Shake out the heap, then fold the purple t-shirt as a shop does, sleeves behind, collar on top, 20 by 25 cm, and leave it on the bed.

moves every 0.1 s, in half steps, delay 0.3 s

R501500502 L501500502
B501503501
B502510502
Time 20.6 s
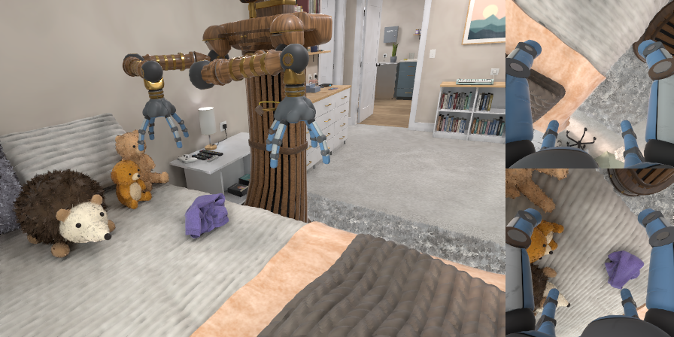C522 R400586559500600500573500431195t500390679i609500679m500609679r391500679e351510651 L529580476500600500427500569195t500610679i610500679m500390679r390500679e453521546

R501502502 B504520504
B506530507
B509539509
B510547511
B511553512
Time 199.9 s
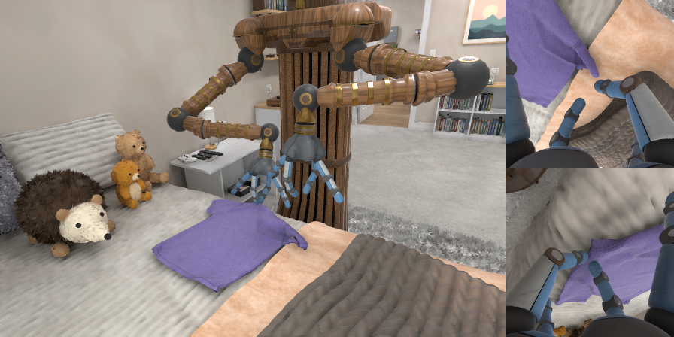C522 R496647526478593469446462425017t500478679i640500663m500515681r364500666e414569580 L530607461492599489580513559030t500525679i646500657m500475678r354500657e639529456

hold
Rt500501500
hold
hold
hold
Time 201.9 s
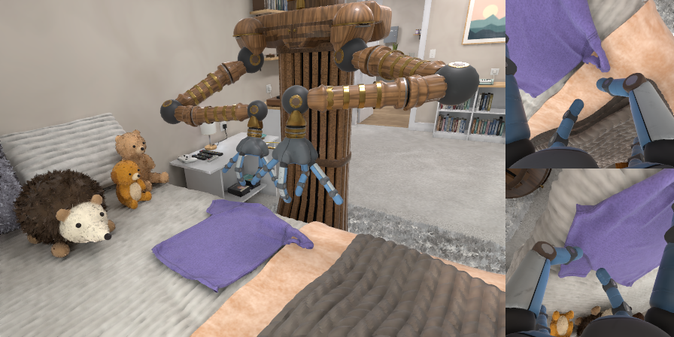C522 R485623523482595476434470431040t500470679i646500657m500530678r355500657e406562585 L523606454495600493562509578039t500530679i646500657m500470679r354500657e631532454

R421474454504516492500e482480524 L446504462503476498500
R422482451504516492500e487480513 L444506463503478498500
R424490447505516489500e492484506 L444508463503478501500
R426496443504516492500e495486496 L444508463503478501500
R427500441504516495500e501486483 L444508463503478498500
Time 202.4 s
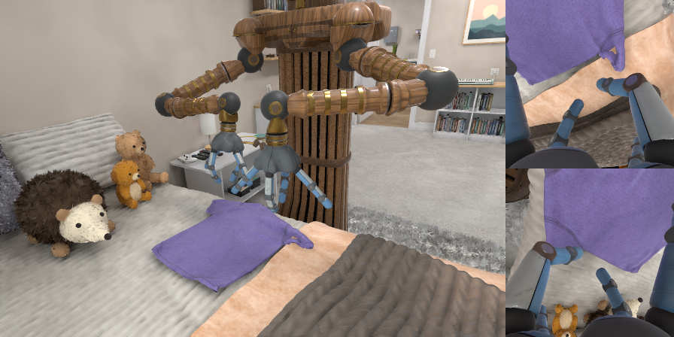C522 R464614510487598484421480441040t500470679i646500657m500530678r355500657e399554594 L510607444499600497542503591039t500530679i646500657m500470679r354500657e616534450

R429500439504516495500e503486476 L443506461502480499500
R429500439502516496500e506486472 L445506460498482501500
R430500438502514496500e507484467 L446506462497484502500
R430500438502514496500e509482460 L445506464497484502500
R430500438502514496500e513482455 L446506462498484501500
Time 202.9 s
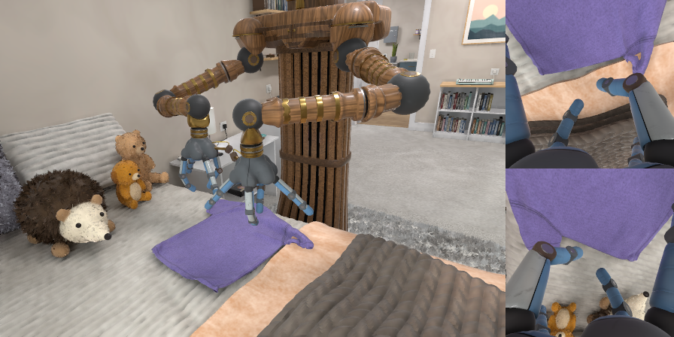C522 R443613493493599491412490454040t500470679i646500657m500530678r355500657e399551592 L493609432501600501523499597039t500530679i646500657m500470679r354500657e598535448

R432500437503514498500e518484452 L445506460498484501500
R434500436503514498500e523480444 L444508463497484502500
R435500438502514496500e525478440 L447508463497484502500
R442500442501512497500e526478442 L451506466497484502500m500500499
R450500449502510499500e529478442 L457504471496486501500
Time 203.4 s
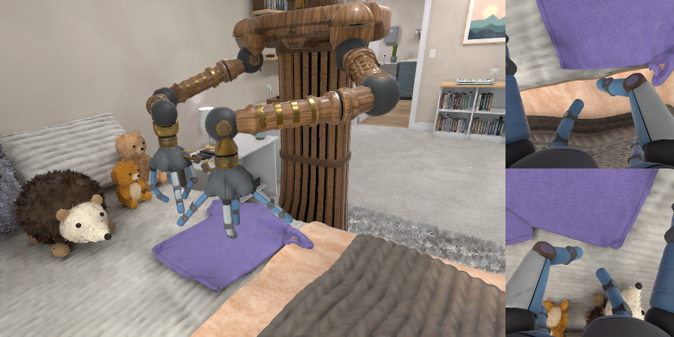C522 R424613475497600497406496466040t500470679i646500657m500530678r355500657e402547581 L478611421501600501506499600039t500530679i646500657m500470679r354500657e580535449

R462500461500508500500 L468502478497490499500
R472500473498506501500 L478502486498494501500
R487500487499502503500 L490500492
hold
hold
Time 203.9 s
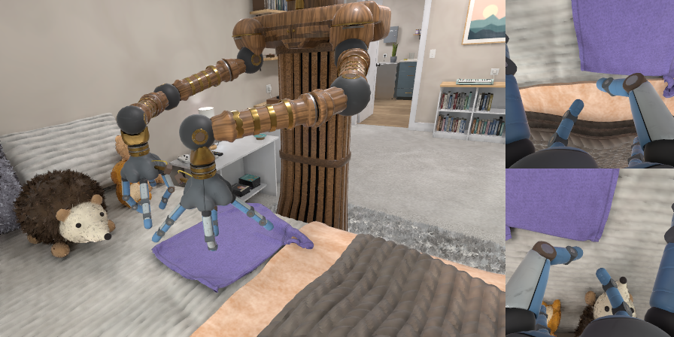C522 R410613461501600500403501476040t500470679i646500657m500530678r355500657e409542567 L466613412501600501494499600039t500530679i646500657m500471678r354500657e562534453

R502500503
hold
hold
hold
hold
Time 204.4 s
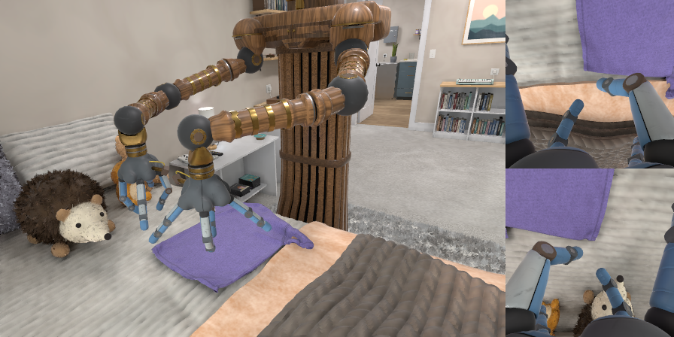C522 R409613460500600500403500476040t500470679i646500657m500530678r355500657e410541565 L465613411500600500493500600039t500530679i646500657m500471678r354500657e561534453

hold
R501504502 L501504502
R501514502e506510491 L501516502e488508503
R502530503e506524491 L502530503e488524503
R501542502e506536491 L503542501e489538505
R501550502e508542490 L501550502e487544506
R501548502e506542491 L502548503e487544506
R501542502e506538491 L501540502e488540503
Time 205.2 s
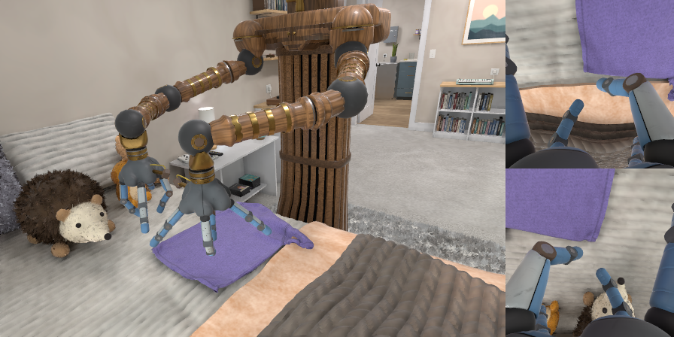C522 R409616460500600500403500476040t500470679i646500657m500530678r355500657e410544565 L465616412500600500493500600039t500530679i646500657m500471678r354500657e561537453

R502540503e506538491 L501540502e488540503
R502540503e506540491 L502542503e488542503
R499542503e506540491 L502542503e488542503
R501542502e506538491 L501540502e488540503
R501538502e506536491 L501538502e488538503
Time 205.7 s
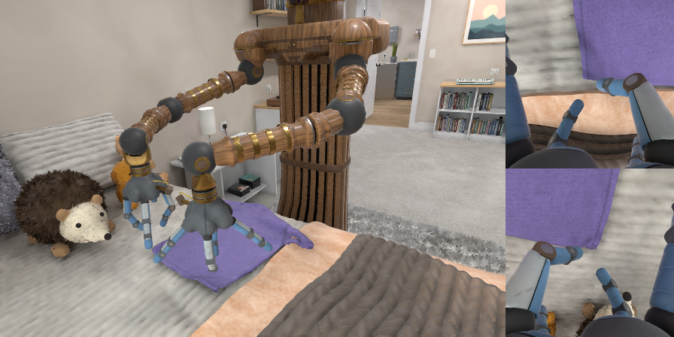C522 R409629460500600500403500476040t500470679i646500657m500530678r355500657e410556565 L465629411500600500493500600039t500530679i646500657m500471678r354500657e561549453

R501528502e503532491 L501530502e489534502
R501516502e503518491 L502516503e488520503
hold
hold
hold
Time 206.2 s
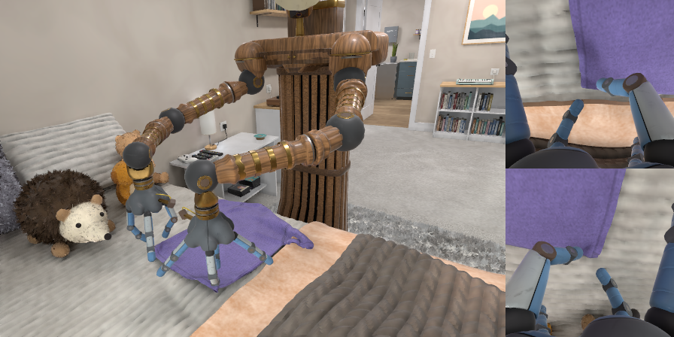C522 R409640460500600500403500476040t500470679i646500657m500530678r355500657e410567565 L465640411500600500493500600039t500530679i646500657m500471678r354500657e561560453

hold
R501504502 L501504502
R501512502 L501512502
R501520502 L500520500
R500530500 L498530501
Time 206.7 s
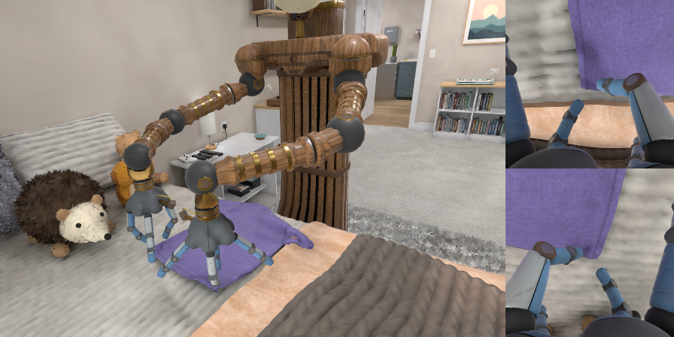C522 R409640460500600500403500476040t500470679i646500657m500530678r355500657e410568565 L465640411501600500493500600039t500530679i646500657m500470678r354500657e561561453

R499536498 L498536501
R500534500 L498534501
R500526500 L501524502
R501514502500500500500 L501512502
L501504502
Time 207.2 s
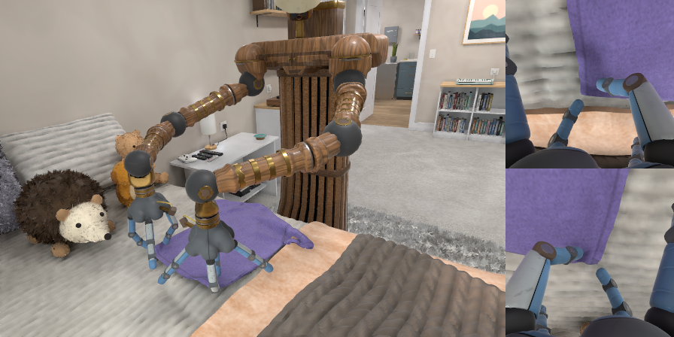C522 R408646459500600500403500476040t500470679i646500657m500530678r355500657e412571564 L464647411501600500493500600039t500530679i646500657m500470678r354500657e559564454

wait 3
R499502503
R499504503 L501502502
R501506502
R501506502 L502504503
hold
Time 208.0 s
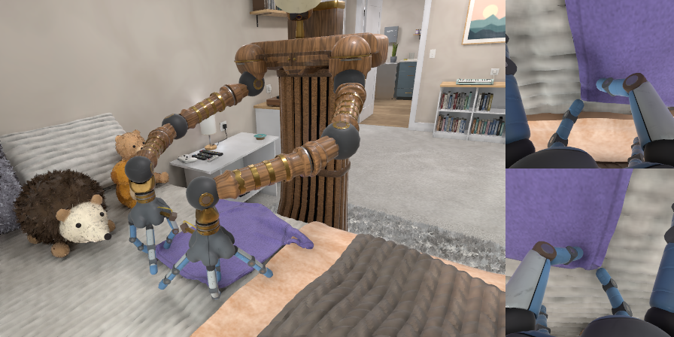C522 R408650459500600500403500476040t500471679i646500657m500530678r355500657e413573564 L464650411500600500493500600039t500530679i646500657m500470678r354500657e558566455

R501506502t500499501 Lt500501500
hold
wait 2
Rt500504500m500496500 L501502502498500501500t500496500m500504500
hold
Rt500502500m500496500 Lm500504500
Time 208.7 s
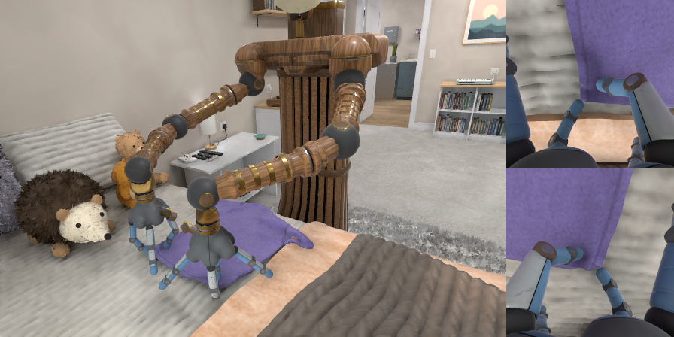C522 R408650459501600500403501476040t500471679i646500657m500530678r355500657e413573563 L464650411500600500493500600039t500529678i646500657m500470678r354500657e558566455

R498506501t500498500m500496500 Lt500496500m500505500
Rm500496500 Lt500496500
Rm500496500 L500504500m500505500
Rm500495500 Lt500496500m500505500
Rm500495500 Lt500496500m500505500
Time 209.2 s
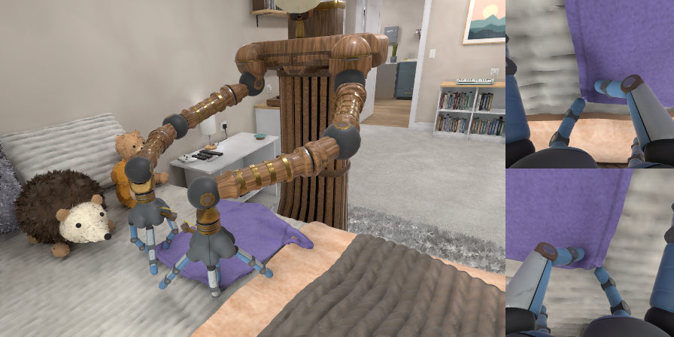C522 R408650459501600500403501476034t500472679i646500657m500526679r355500657e413573563 L464650411500600500493500600030t500525679i646500657m500475679r354500657e559566455

Rm500495500 Lt500496500m500505500
Rm500495500 Lt500501500m500505500
Rm500495500 Lm500505500
Rm500495500 Lm500505500
Rm500495500 L503502501m500506500
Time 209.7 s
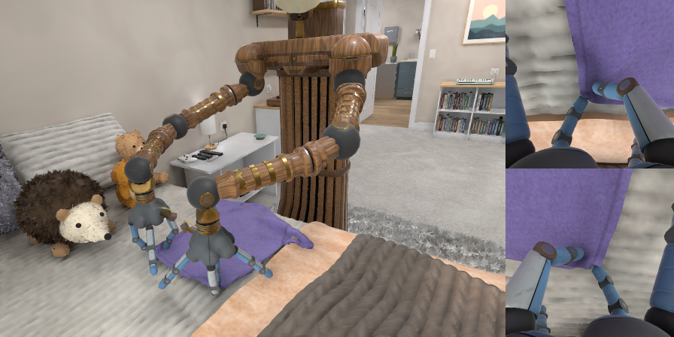C522 R408650459501600500403501476028t500471678i646500657m500519679r355500657e413573563 L464650411500600500493500600018t500520679i646500657m500482679r354500657e559566455

Rm500494500 Lm500506500
Rm500494500 L501504502m500506500
Rm500494500 Lm500507501
Rm500493501 Lm500507501
Rm500493501 Lm500507500
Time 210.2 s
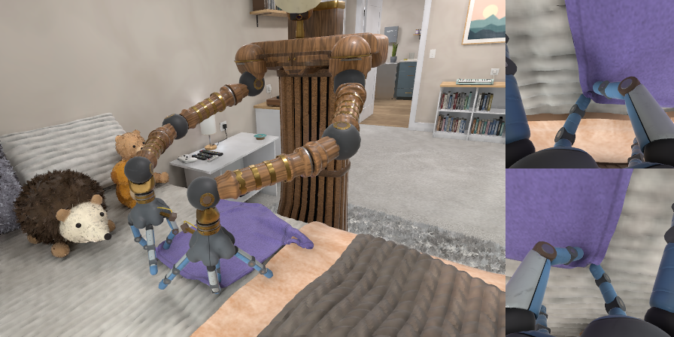C522 R408650459501600500403501476021t500471678i646500657m500512679r355500657e413573563 L464650411500600500493500600012t500522678i646500657m500489680r354500657e559566455

Rt500501500m500494500 L502506503t500495498i497500502m500508494r503500502
Rt500506498i497500502m500492494r502500502 Lt500490495i493500506m500515489r507500506
Rt500511496i493500506m500486490r504500504 Lt500487494i492500506m500517487r508500506
R502504503t500513494i492500506m500484488r508500506 Li492500506m500515490r508500506
Ri492500506m500489493r508500506 Li492500506m500515490r508500506
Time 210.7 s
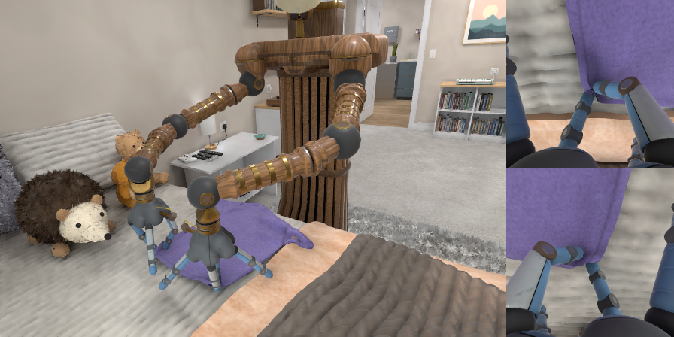C522 R408650459500600500403500476013t500471679i646500657m500503681r355500657e413573563 L464650411500600499493501600001t500521678i644500659m500500679r356500659e559566455

Rt500508496i492500506m500489494r508500506 Li492500505r508500505
R501504502i492500505r508500505 Li492500505r508500505
Ri492500505r508500505 Li492500505r508500505
Ri492500505r508500505 Li492500505r508500505
Ri492500505r507500504 L500504500i492500505r508500505
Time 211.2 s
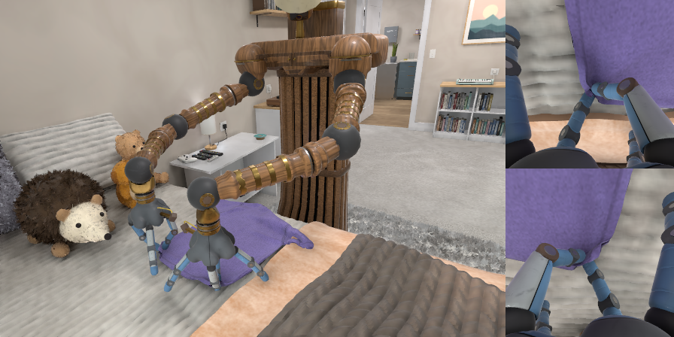C522 R408651459500600500403500476000t500476677i635500666m500496675r364500665e413573564 L464650411500600500493500600000t500518677i632500668m500499678r368500668e559567455

Ri492500504r507500504 Li491500504r508500504
R502506503i492500504r507500504 Li492500504r509500504
Ri493500504 L501504502i494500503
Rr505500503 Lr504500502
Ri496500503r505500503
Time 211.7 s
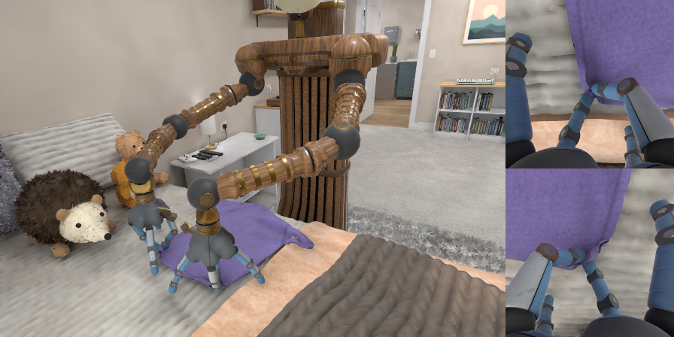C522 R408651459500600500403500476000t500476677i623500673m500495676r375500672e413573564 L464651411500600500493500600000t500518677i620500675m500499678r379500674e559567455

Rr505500503
Ri498500501r504500502
hold
L501502502
hold
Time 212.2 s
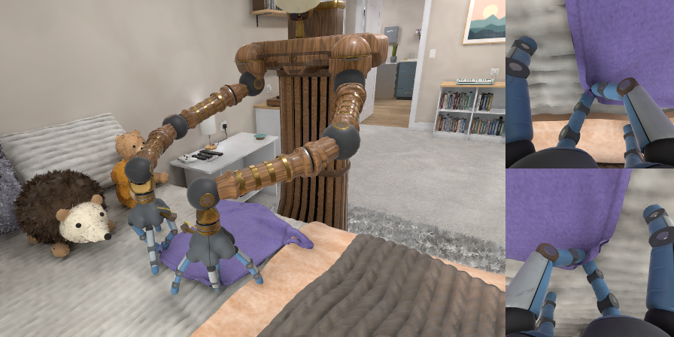C522 R408651459500600500403500476000t500476677i616500677m500495676r383500677e413573564 L464651411500600500493500600000t500518677i616500677m500499678r382500676e559567455

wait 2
R504492502500502500500 L501488502500502500500
R504474502500506500500 L502472503500504500500
R504454502498508501500 L504454507500508500500m500516490
R506440506501508502500 L506440508500508500500
R508428509501506502500e493462493 L506428513500506500500e506462491
R508422509e491458497 L507420514e508456490
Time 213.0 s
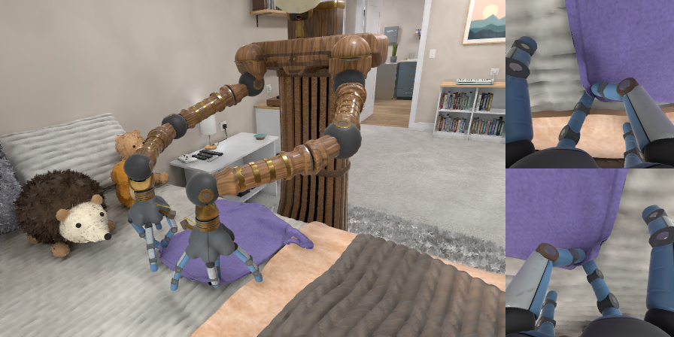C522 R408647459500600500402500479000t500476677i615500677m500495676r385500677e412573564 L464646411500600500495500600000t500518677i616500677m500499678r384500677e559565455

R509418511e491458497 L511418517e507458493
R511418517e492460498 L511418519e509460492
R513420520502498499500e491462501 L514420524502498499500e508464494
R513420520e493464500 L517420525e512462497
R514422522502498499500e492464503 L518422527500498500500e512460497
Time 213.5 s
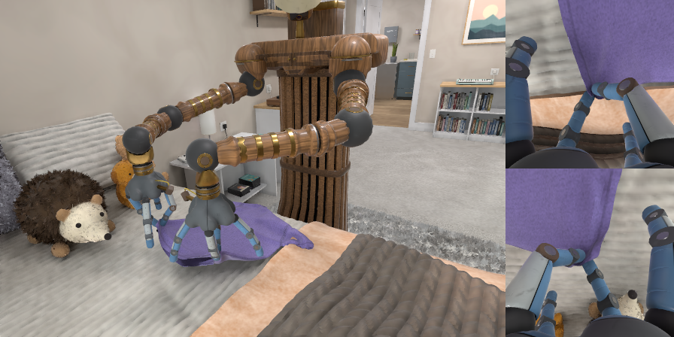C522 R410625461499600500402499482000t500476677i616500677m500495676r385500677e408564566 L466625415500600499499501600000t500519678i616500677m500499678r384500677e565556451

R516422523502498499500e492460503 L519424528e511462498
R518424524502498499500e492452506 L520422530502498499500e509462499
R518424524500496500500e490436507 L520424530502496499500e507464496
R518426527e489428512 L521426532500496500500e513464498
R519426528498498501500e490424514 L523428535499498503500e512462497
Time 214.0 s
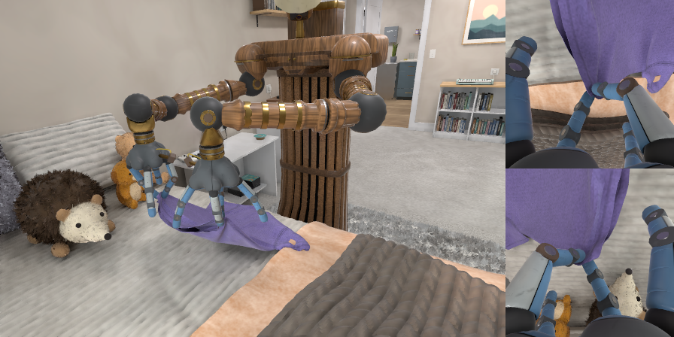C522 R414603467499600500402499481000t500476677i616500677m500495676r385500677e404554569 L471603422500600499498501600000t500519678i616500677m500499678r384500677e572545448

R518428531498496501500e491436518 L524428537499498503500e513464498
R522428533498496501500e492432520 L525428538498496501500e521442503
R523430535498498501500e494428523 L525430541498496501500e525428505
R522430536497496499500e497436524 L527430544498496501500e522442504
R524430537497496499500e499430527 L528432546498496501500e524438508
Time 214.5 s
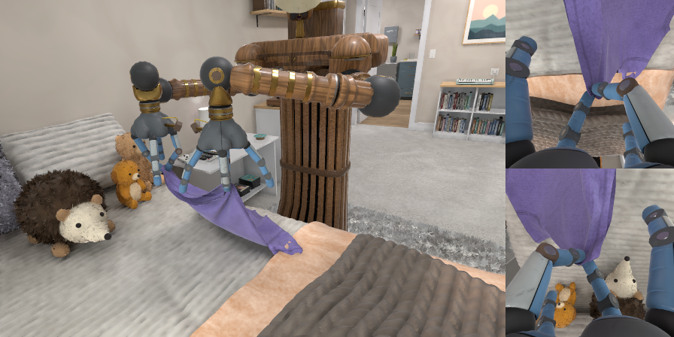C522 R419582474498600498403497477000t500476677i616500677m500495676r385500677e400536575 L477582431498600497495502600000t500519678i616500677m500499678r384500677e579535447

R525434538498498501500e502430528 L528434546498498501500e528426513
R525434541497498502500e502446525 L531434547499498503500e525438512
R527436540497496502500e502462521 L530436549499496503500
R525440541498496501500e502466518 L530440549498496501500
R526442543498496501500e502468521 L530440549498496501500
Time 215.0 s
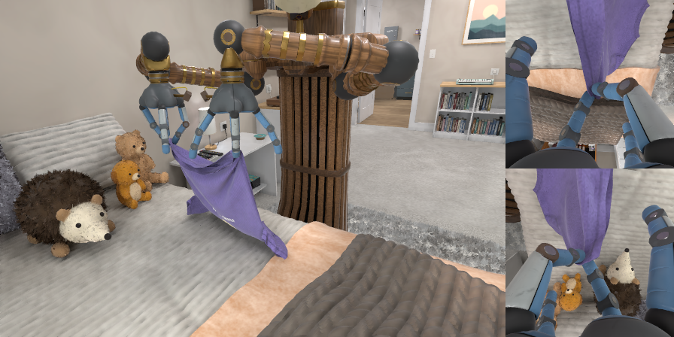C522 R426563484495600494403494475000t500476677i616500677m500495676r385500677e398517585 L484563443496600494491506599000t500518678i616500677m500499678r384500677e589516449

R527444544e503468519 L532442551499496503500
R529444548498496501500 L532444556499496503500
R530446549498496501500 L535446556498496501500
R529448551498496501500 L533448557498498501500
R525454546 L531454554498498501500
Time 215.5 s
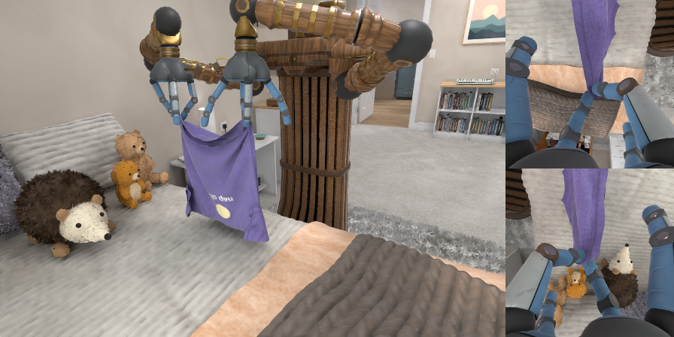C522 R433546496493599491404491472000t500476677i616500677m500495676r385500677e397507593 L493546457493599491487508599000t500518678i616500677m500499678r384500677e597505452

R524462539501498502500 L527462547500496500500e512470514
R519472533501498502500e506476513 L520472537e508474512
R514480524500498500500 L515480526500498500500
R509490513 L510490515
hold
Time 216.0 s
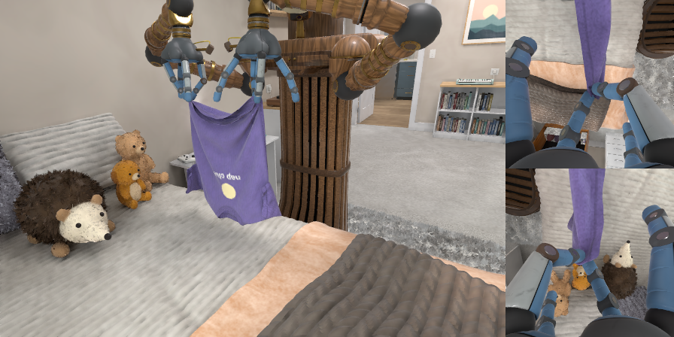C522 R440533508491599489406488469000t500476677i616500677m500495676r385500677e398500601 L501533471492599488484510598000t500518678i616500677m500499678r384500677e603496456

hold
hold
hold
hold
hold
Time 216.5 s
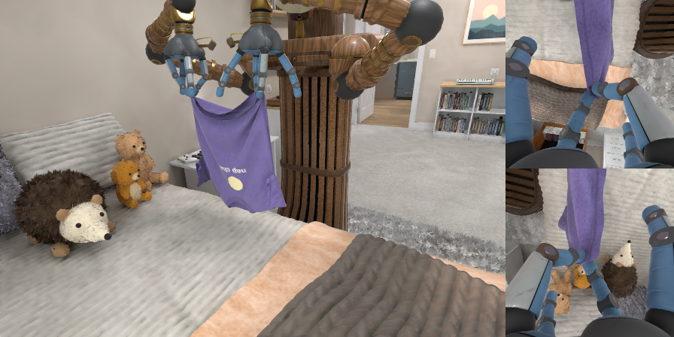C522 R441531510492599489406489468000t500476677i616500677m500495676r385500677e398498603 L502531473492599488484510598000t500518678i616500677m500499678r384500677e604494457

hold
R504500502
hold
hold
hold
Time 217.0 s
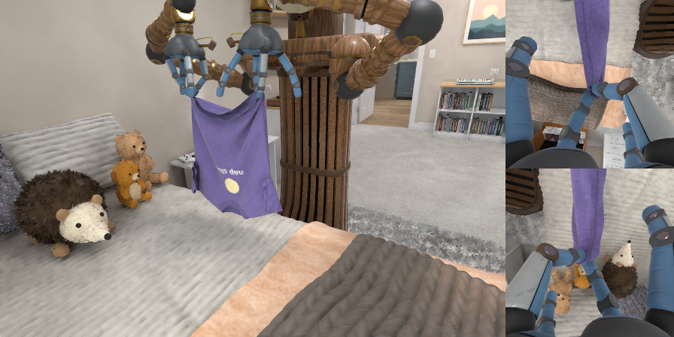C522 R441531510492599489406489468000t500476677i616500677m500495676r385500677e398498603 L502531473492599488484510598000t500518678i616500677m500499678r384500677e604494457

hold
hold
hold
hold
hold
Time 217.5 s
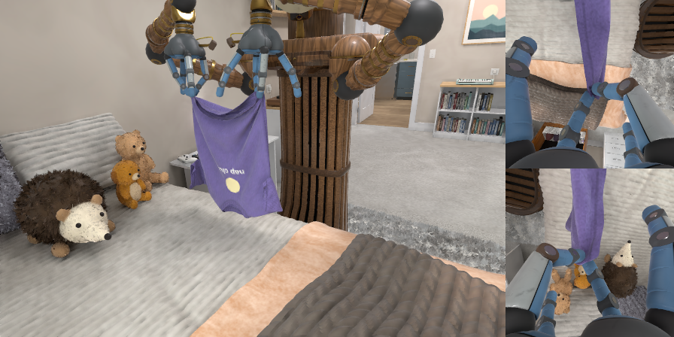C522 R441531510492599489406489468000t500476677i616500677m500495676r385500677e398497603 L502531473492599488484510598000t500518678i616500677m500499678r384500677e604494457

hold
hold
hold
hold
hold
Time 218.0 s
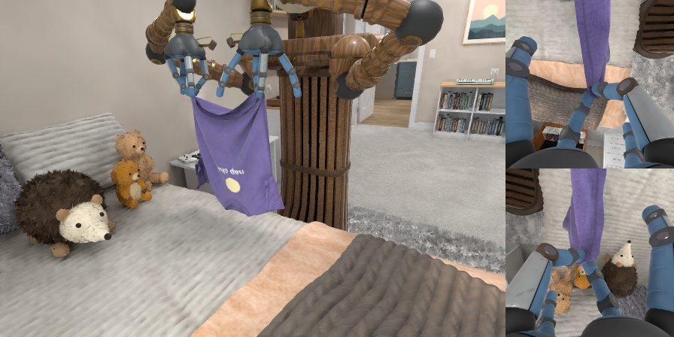C522 R441531510492599489406489468000t500476677i616500677m500495676r385500677e398497603 L502531473492599488484510598000t500518678i616500677m500499678r384500677e604494457

hold
hold
hold
hold
hold
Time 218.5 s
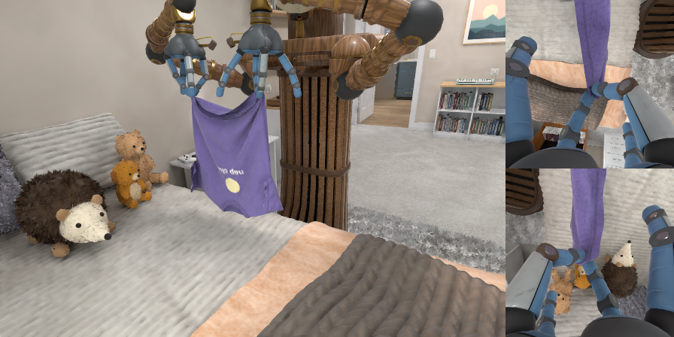C522 R441531510492599489406489468000t500476677i616500677m500495676r385500677e398497603 L502531473492599488484510598000t500518678i616500677m500499678r384500677e604494457

hold
hold
hold
hold
hold
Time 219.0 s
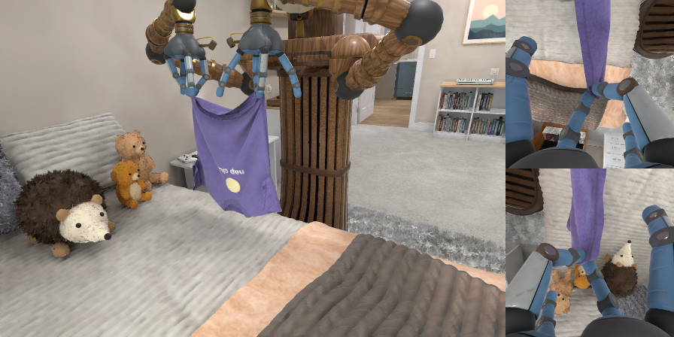C522 R441531510492599489406489468000t500476677i616500677m500495676r385500677e398497603 L502531473492599488484510598000t500518678i616500677m500499678r384500677e604494457

hold
R489494505498498501500 L505494504
R478486510499496503500 L509488503501498502500
R481482511m500489494 L511482502
R489478509 L511478498
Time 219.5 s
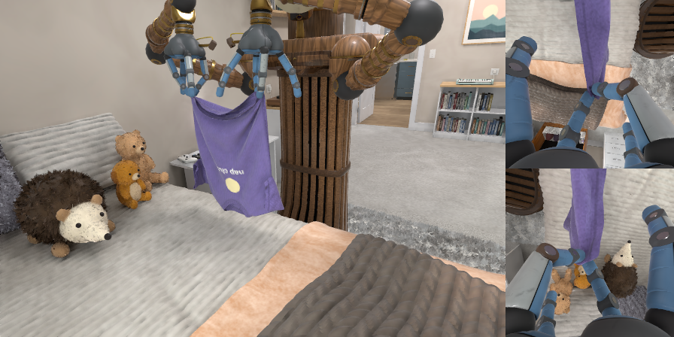C522 R441531510492599489406489468000t500476677i616500677m500495676r385500677e398497603 L503531473492599489484510598000t500518678i616500677m500499678r384500677e604494457

R494474506 L508474497
R494482499t500510495 L501484494
R478550471e493524483 L480550470
R460612447e482558473 L462612446
R468592456e487546480 L468592459
